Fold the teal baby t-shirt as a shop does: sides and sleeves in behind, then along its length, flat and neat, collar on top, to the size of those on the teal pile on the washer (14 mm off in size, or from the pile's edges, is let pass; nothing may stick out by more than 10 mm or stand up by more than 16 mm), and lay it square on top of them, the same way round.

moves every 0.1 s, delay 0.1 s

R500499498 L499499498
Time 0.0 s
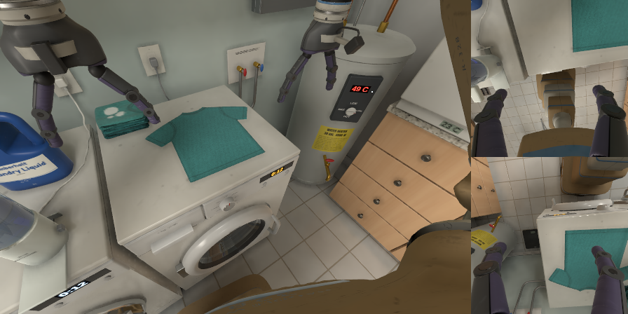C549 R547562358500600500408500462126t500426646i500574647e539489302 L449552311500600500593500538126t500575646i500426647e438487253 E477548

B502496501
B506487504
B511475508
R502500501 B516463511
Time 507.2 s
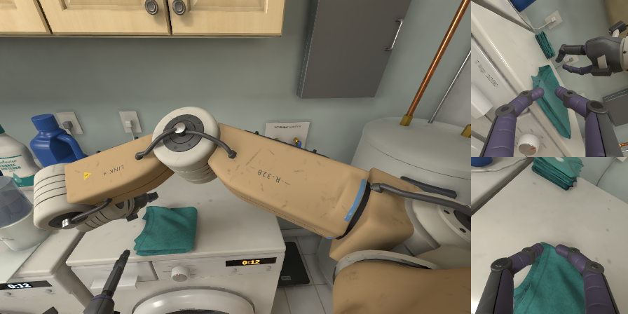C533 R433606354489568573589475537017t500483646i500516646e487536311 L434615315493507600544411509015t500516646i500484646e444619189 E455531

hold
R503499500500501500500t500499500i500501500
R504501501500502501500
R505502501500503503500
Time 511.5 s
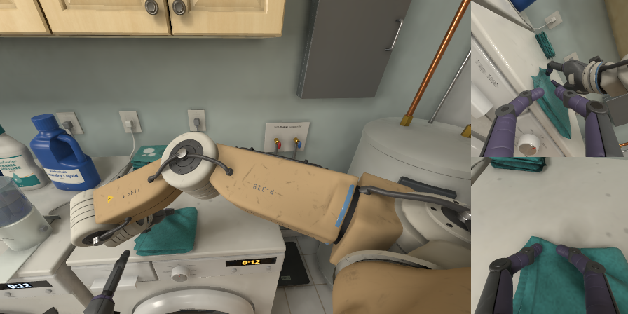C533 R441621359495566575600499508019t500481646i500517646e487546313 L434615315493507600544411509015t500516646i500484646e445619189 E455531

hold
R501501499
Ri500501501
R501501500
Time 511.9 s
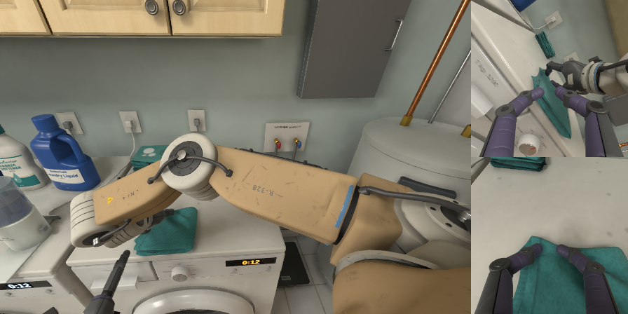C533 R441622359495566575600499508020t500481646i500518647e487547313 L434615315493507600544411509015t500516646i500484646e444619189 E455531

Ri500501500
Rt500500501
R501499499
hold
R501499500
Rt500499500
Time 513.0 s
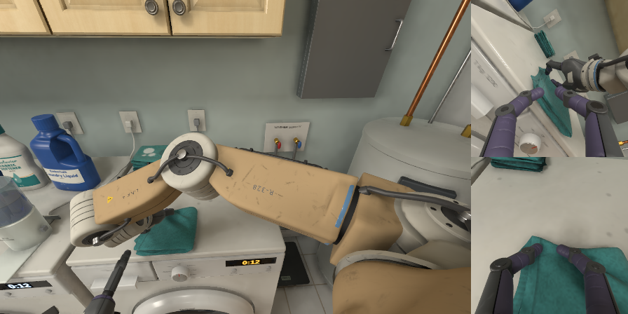C533 R441620359495566575600499508020t500481646i500518647e487545313 L436614314495508600550414509016t500517646i500484646e443619189 E455531

R501486500 L509495499497504512500i500499500
R504486499500500501500 L510495499498505512500
R508488499499499502500 L510495499498505512500i500499500
R510488500499498503500e508484512 L510495500497505512500
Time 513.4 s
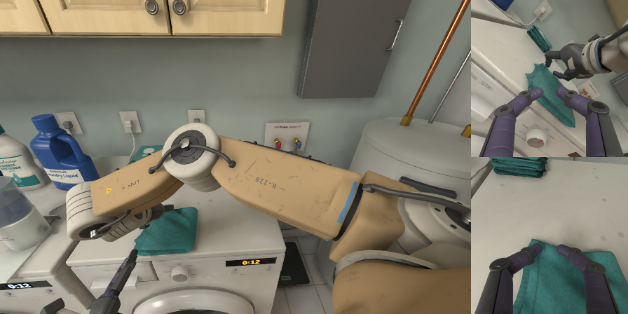C533 R442616359493566575600500509021t500481646i500519647e489541316 L439613314500511599565424508018t500518646i500483646e440619189 E455531

R511489501499498503500t500499500i500501500e510481511 L511495500497505512500t500501500i500499500
R510490500499498502500e509484509 L511495500497505512500
R510491500499498502500e508486508 L512496500497505512500i500499500
R510492499499498502500e509487508 L511496500498505512500
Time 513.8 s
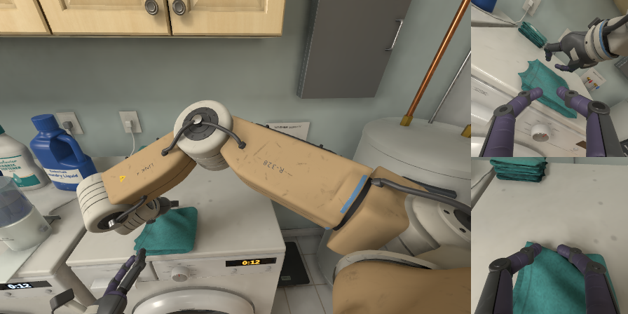C533 R445612359488567574599504512023t500480646i500519647e493534320 L444611314505515599577437506020t500519646i500482646e437618190 E455531

R511492500499498502500t500499500i500501500e510486508 L511496500498505512500t500501500i500499500
R510493499499498502500e509488507 L512497500497504512500
R510494499499498503500i500501500e510488507 L512497500497504512500
R511496499499498503500 L513498500497505513500
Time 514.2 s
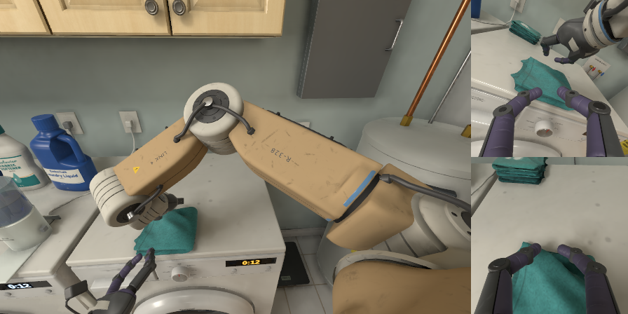C533 R449610359483567572599508515024t500479646i500520647e497528323 L448611315508520598588452503022t500520646i500481647e435617192 E455531

R511498499499498502500t500499500i500501500 L513498501497506513500i500499500
R510498499499498502500 L513498502497506513500
R510499499498497503500 L514498502497505514500
R511499499498497503500 L515498502497505514500
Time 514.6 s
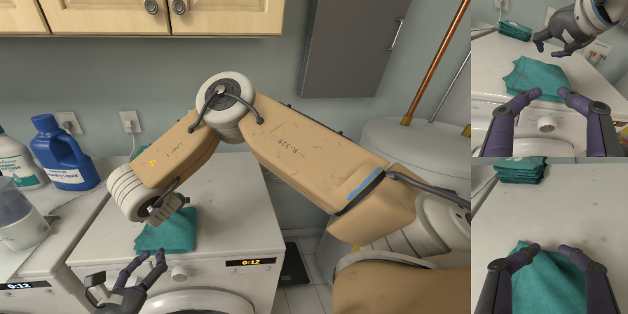C533 R453609359479567571598511518026t500478646i500521647e500526326 L453610315511525596594467498022t500520646i500481647e433616195 E455531

R511499499499497503500 L516498503497505514500t500501500
R511499499499498503500 L515498504497506513500
R511499499499498503500 L515498504497506513500e494493516
R511499499499497502500 L515498504497505514500e494492517
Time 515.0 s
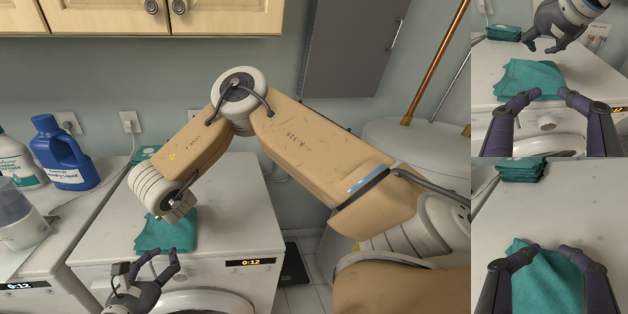C533 R457610358473568569596516521026t500478646i500521647e506525330 L459610317513531594599486491023t500520646i500480647e433615200 E455531

R511499498499497503500t500499500i500501500 L515498505497505514500i500499500
R512499498499497503500 L514498505497505513500
R512499499499498503500 L512499505497505512500
R511500499499498503500 L512499506497505511500
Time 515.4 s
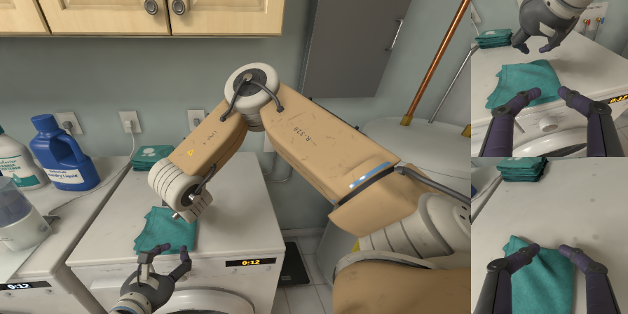C533 R461610358468567566595520525027t500478646i500522647e511524334 L465611319513538592599505484024t500521646i500480647e431612206 E455531

R511500498498497503500t500499500i500501500 L511500507497504510500t500501500
R511500498498497503500 L510501507498503509500
R512500498499497503500 L510501508498503509500
R512501497499497503500 L509502508498504509500
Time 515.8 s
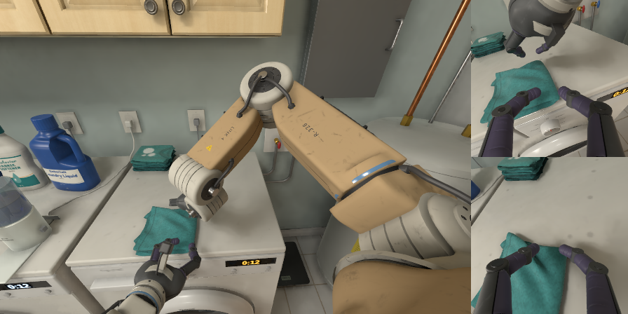C533 R465611358462567563592525528029t500477646i500522647e518524338 L469611322512543590596519478025t500521646i500479647e431609213 E455531

R511501497e518507511 L508502508498504508500
R507500498500499501500e513506508 L505501505499502505500
R502499499500499501500
R500499498
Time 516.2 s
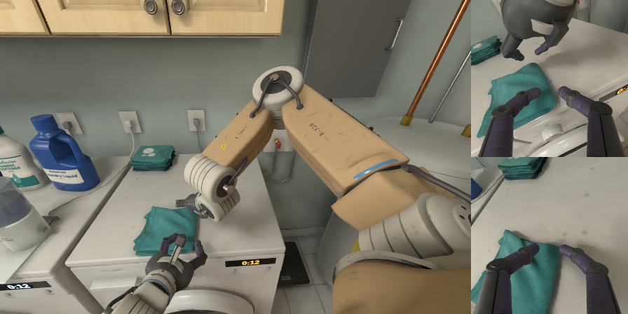C533 R469611357459567562591528531029t500477646i500523647e524526341 L472613325511546588593527474025t500521646i500479647e432606218 E455531

R500498498500500500500
hold
hold
R500498497
hold
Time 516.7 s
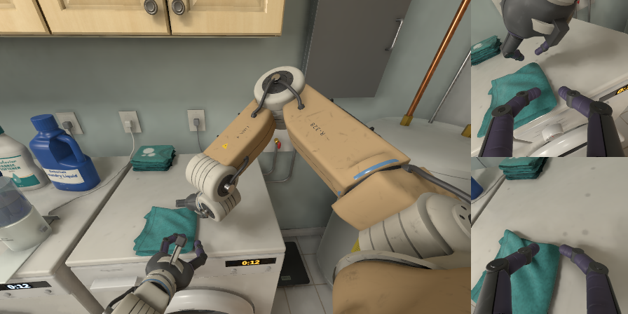C533 R469611358458567562591528531029t500477646i500523647e525526342 L472613325511546588593527474025t500521646i500479647e432606218 E455531

hold
hold
R501500498t500501500i500499500 L500500499t500499500
R501502498 L500501501
R502503499 L499503502
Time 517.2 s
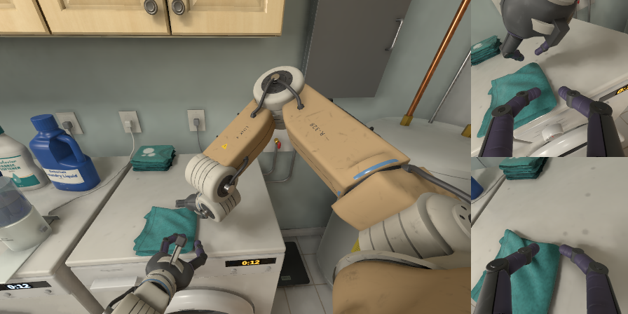C533 R469611357458567562591528531029t500477646i500523647e524526341 L472613326511546588593527474025t500521646i500479647e432606218 E455531

R503503499501500499500 L498503502
R503503499 L498503502
R501503498 L499503501
R500504498 L500503500
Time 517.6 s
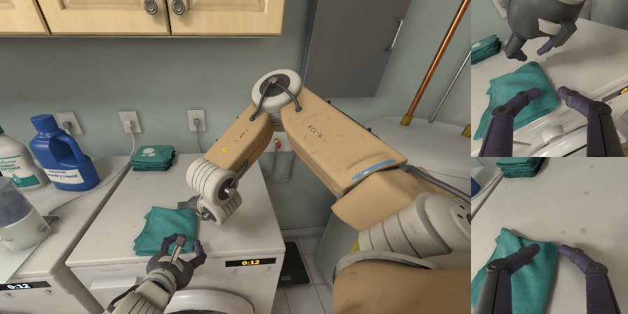C533 R470614357459567562591527531028t500478646i500522647e524528342 L471615327511546588593527474024t500520646i500479647e433606218 E455531

R500504498 L500503499
R501505498e504510504 L500503499
R500504498 L500503499
R500504498 L500503500
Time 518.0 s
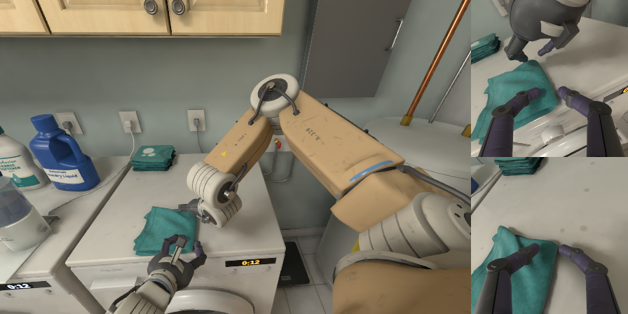C533 R470616357459567562591527531028t500478646i500522647e524531343 L471617327511546588593527474024t500520646i500479647e433606218 E455531

R500503498e503509503 L500504501
R500504498 L501504500
R500505498 L501504499
R500504498 L500504499
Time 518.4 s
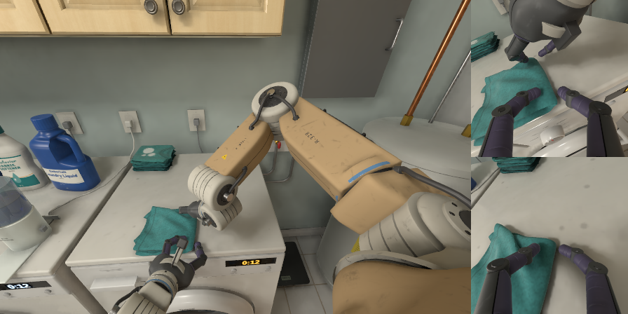C533 R470618357459567562591527531028t500478646i500522647e524534343 L471619328511546588593527474024t500520646i500479647e433607218 E455531

R500503498 L499504499
R501503498 L500503499
R501502498 L500503498e497498501
R500501498 L500502498
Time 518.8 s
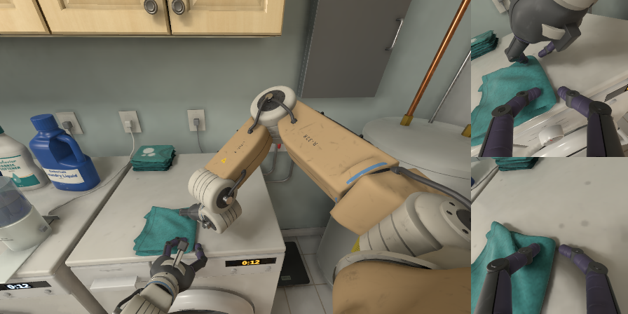C533 R470620357459567562591527531028t500478646i500522647e524535343 L471621328511546588593527474024t500520646i500479647e433607217 E455531

R499500498e505507502 L500501498
R500500498 L500500499
hold
hold
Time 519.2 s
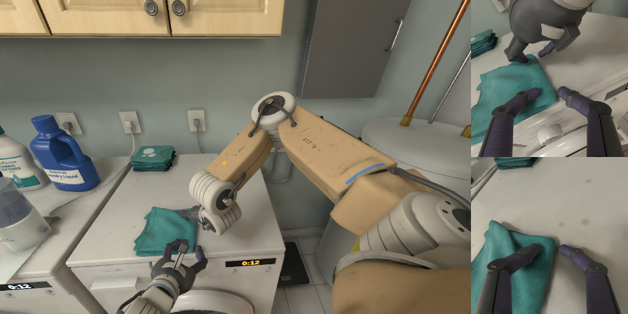C533 R470622357459567562591527531028t500478646i500522647e525538344 L471622328511546588593527474024t500520646i500479647e432607217 E455531

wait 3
L500499498
hold
hold
R499499498500500497500t500501500i500499500 L499499498500501497500
R499500498500499495500 L498500499501501494500
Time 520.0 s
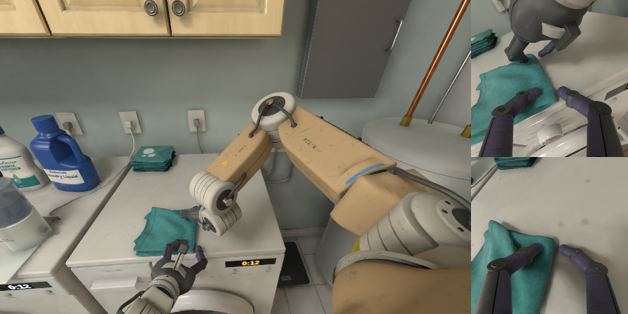C533 R470622357460567562591526531027t500478646i500522647e524538344 L471623328512545588593526474024t500520646i500479647e432607217 E455531

R498499498500499494500t500506498i500492497 L497500499501500494500t500496499i500508498
R499499498500500495500t500501500i500498500 L498500499500500495500t500498500i500503500
Rt500506498i500491497 L500499499500500497500t500494498i500510497
Rt500499501i500502501 Lt500502501i500499501
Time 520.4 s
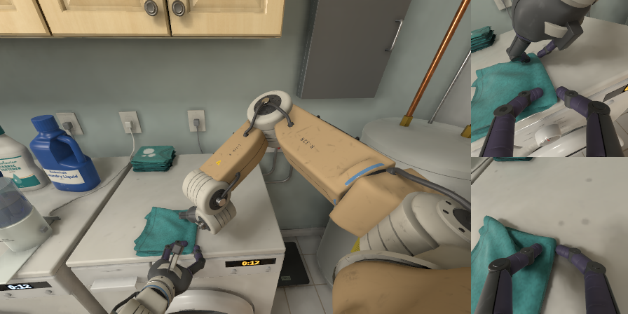C533 R470623357464570562593520532019t500481645i500517646e522537343 L470623328515544588595519474016t500517645i500484646e433608215 E455531

R500498499501500499500t500503499i500496499 Lt500498500i500505499
Rt500507498i500491497 L500499498t500494499i500509497
Rt500514495i500481492 Lt500488496i500518493
Rt500515494i500479490 Lt500490496
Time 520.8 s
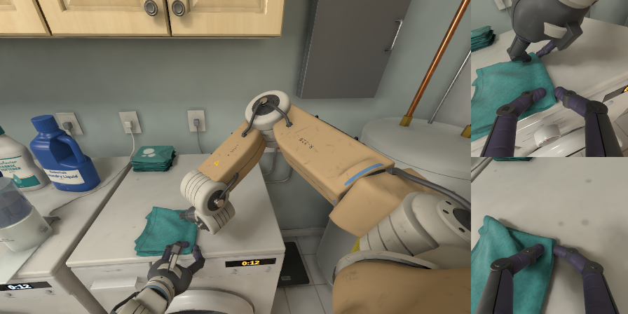C533 R470623357464570562593519532008t500486644i500511644e521537343 L470623328515544588595519474007t500513645i500490644e433608215 E455531

Rt500513495i500484493 Lt500494498i500509497
Rt500512496 Lt500496499i500504499
Rt500513495i500483493 L500499499t500495499i500506498
R500498498t500515493i500480490 L500498499t500489495i500515493
Rt500516492i500479489 Lt500485493i500520489
R500497498500500501500 L501497499500500501500t500485493i500520489
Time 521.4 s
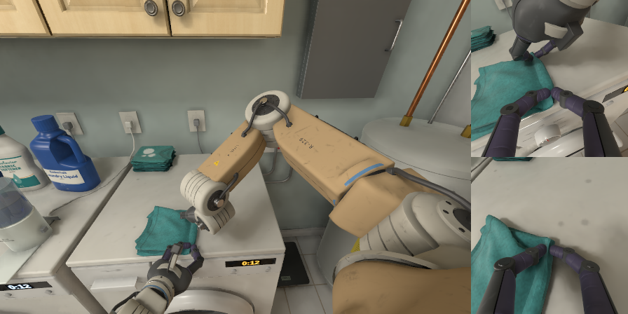C533 R470623357464570562593519532002t500489645i500507644e521537343 L470623328515544588595519474000t500510644i500494643e433608215 E455531

R501496499500500502500 L501497499500500502500
R501496499500500503500 L501496498500500502500i500520489
L500497498500500502500t500485493
R500497498500500501500 L500497499i500521489
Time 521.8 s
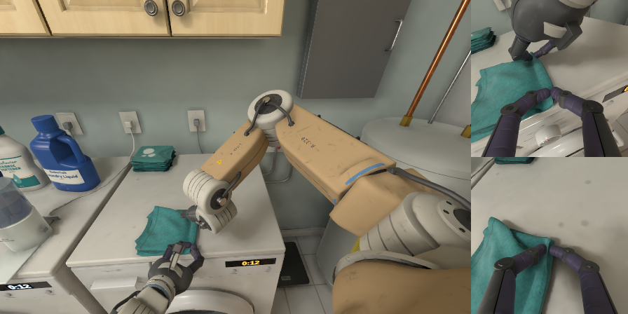C533 R470622357462569562592522532002t500488645i500507643e523537343 L471622328514545588594522474000t500509644i500494643e432607216 E455531

L500497499
hold
hold
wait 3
L501495498501499496500t500486493i500519490
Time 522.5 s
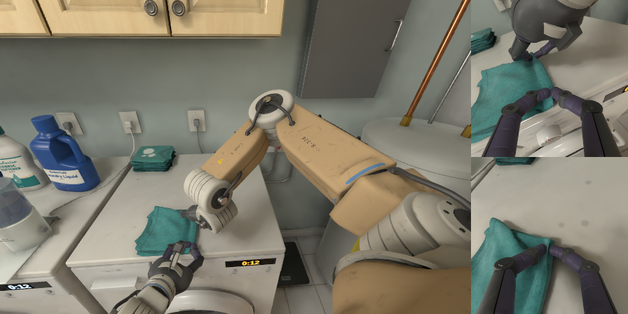C533 R470622357462569562592522532002t500489645i500507643e523536343 L471622328514545588594522474000t500509644i500495644e433607216 E455531

L501493497501498493500t500495497i500507496
L502493497501498494500t500505501i500494502
L502494498t500509502i500488503
L502495499t500512502i500484503
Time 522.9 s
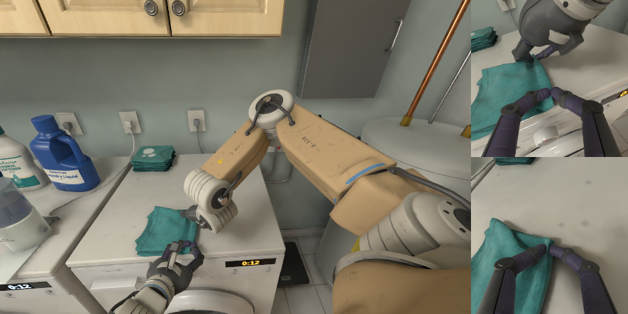C533 R470622357462569562592522532002t500489645i500507643e523536343 L471620328515543589596516476000t500510645i500494644e434608215 E455531

Lt500507501i500490502
L501499499t500505500i500493500
L501500499i500497500
L500502499
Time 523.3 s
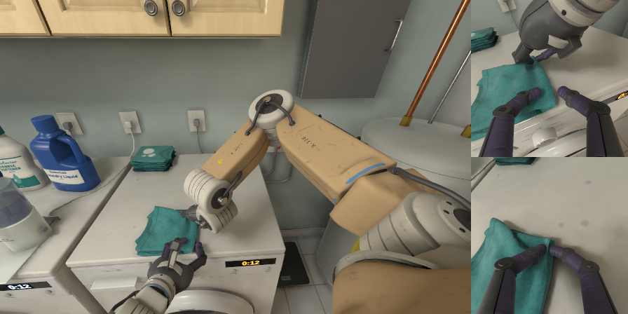C533 R470622357462569562592522532002t500489645i500507643e523536343 L471619328515543589596516476024t500521646i500480647e434608215 E455531

L499504499
L499504499
L499504499
L499503499
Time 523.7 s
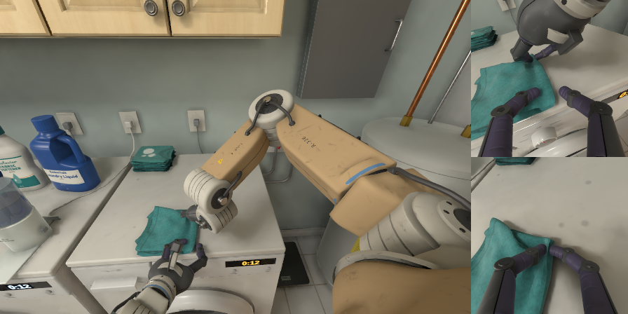C533 R470622357462569562592522532002t500489645i500507643e523536343 L471621328515543589596516476027t500523646i500478647e434609215 E455531

L500502499
L500502499
hold
L500501498
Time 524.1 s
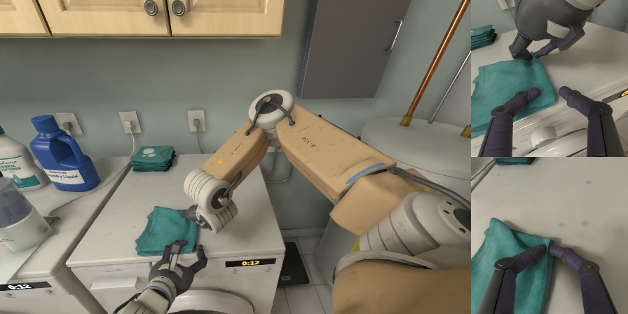C533 R470622357462569562592522532002t500489645i500507643e523536343 L471623328515543589596516476027t500523646i500478647e434609215 E455531

hold
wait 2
Lt500497499i500504499
L500499499500500501500t500493498i500510497
L499498499499500502500t500497499i500504499
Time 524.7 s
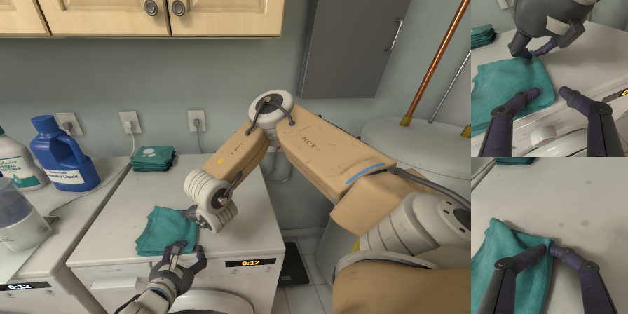C533 R470622357462569562592522532002t500489645i500507643e523536343 L471623328515543589596516476024t500521646i500480646e434609215 E455531

L499498499499500503500t500493498i500511497
L499498499500500504500t500501501i500500501
L499499499500500504500t500494498i500510497
L499499499500500503500t500487495i500519492
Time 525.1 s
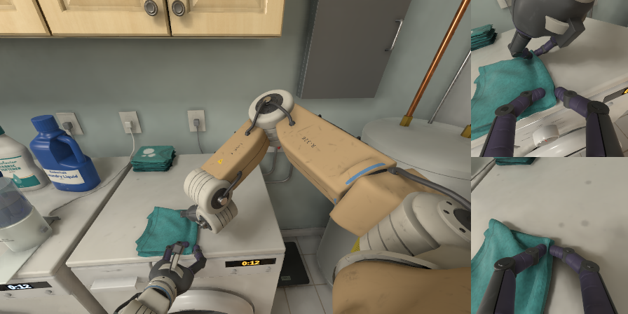C533 R470622357462569562592522532002t500489645i500507643e523536343 L471623328514544589595519476012t500516644i500487645e434608215 E455531

L500499499500500503500t500483493i500523489
L500499498500500504500t500486494i500519490
L500499498500500505500
L500498499500500504500t500487495i500519491
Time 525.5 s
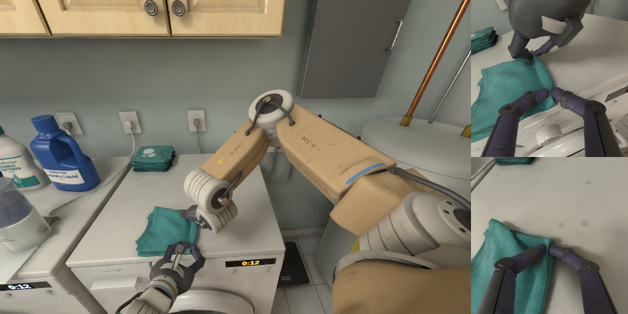C533 R470622357462569562592522532002t500489645i500507643e523536343 L470623328511545589594524476001t500510643i500493643e434608216 E455531

L501499499500500504500
L501499498500500504500t500487494
L500499498500500503500t500486493i500521489
L500499498500500502500
